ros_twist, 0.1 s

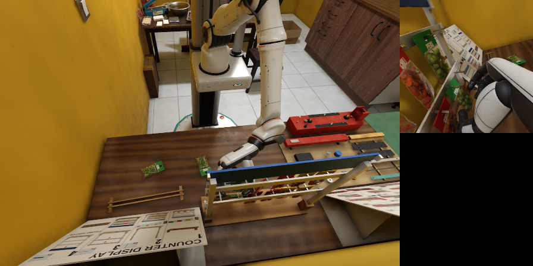R 752 -51 111, 81 -14 -58, -14 -99 4, 33, tips 20 29 161, 22 105 163, 9 61 102, -14 56 88, -30 56 80. Base. Camera 940 -200 743, -60 9 -79, 13 99 1

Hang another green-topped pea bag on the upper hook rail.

twist: {linear: {x: -0.012, y: 0.001, z: 0.000}, angular: {x: 0.00, y: 0.00, z: 0.00}}
gripper: {position: 0.034}
thumb: {thumb_x: 0.016, thumb_y: -0.004, thumb_z: 0.003}
index: {index_x: 0.000, index_y: 0.000, index_z: 0.000}
middle: {middle_x: 0.000, middle_y: -0.008, middle_z: 0.013}
ring: {ring_x: 0.006, ring_y: 0.003, ring_z: 0.014}
little: {little_x: -0.004, little_y: -0.001, little_z: 0.021}
cmd_vel: {linear: {x: 0.000, y: 0.000}, angular: {z: 0.00}}
